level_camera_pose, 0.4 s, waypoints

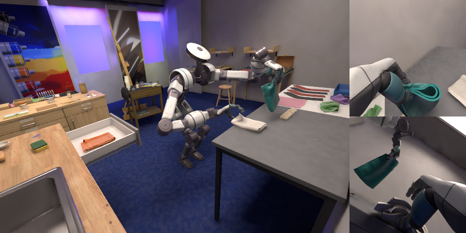R 462 543 1142, 67 34 -67, 24 -94 -24, 66, tips 21 15 154, 30 101 155, 6 101 155. L 716 317 1182, 9 99 -15, -50 17 85, 4, tips 21 -40 154, 29 -65 155, 6 -64 154. Base. Camera 1407, -3 41 91, 100 8 0
R616636536567534433524406476066t500500500i500500500m500500500 L679579545509599485450517585004t500500500i500500500m500500500 B500500500

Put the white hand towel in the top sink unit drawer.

R617636534567534433524406476066 L679579545508599485450517585000t504465487i499522490m501510495
